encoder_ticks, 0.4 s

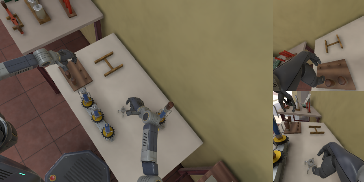R joints 27 50 -72 63 78 -52 -12, 552 -15 846, -26 33 -91, 78 62 0, 25, tips 15 19 124, 15 74 125, 7 44 74, -10 40 66, -22 39 60. L joints 74 81 -106 86 64 -39 29, 538 401 907, 0 -1 -100, -100 -7 0, 42, tips 15 -19 124, 24 -75 125, 7 -75 125, -10 -40 66, -21 -39 59. Torso joints 620. Base. Camera 232 -172 1946, 37 15 -92, 59 -80 10
2357,2612,1234,2759,2936,1454,1914,25,15,19,124,15,74,125,7,44,74,-10,40,66,-22,39,60,2884,2968,842,3022,2778,1604,2378,42,15,-19,124,24,-75,125,7,-75,125,-10,-40,66,-21,-39,59,620,0,0,2048

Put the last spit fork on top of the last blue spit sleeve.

2357,2612,1234,2759,2936,1453,1914,25,15,19,124,15,75,125,7,44,73,-10,40,66,-22,39,60,2907,2932,826,2903,2790,1649,2349,41,15,-19,124,24,-75,125,7,-75,125,-10,-40,66,-21,-39,59,619,0,0,2048
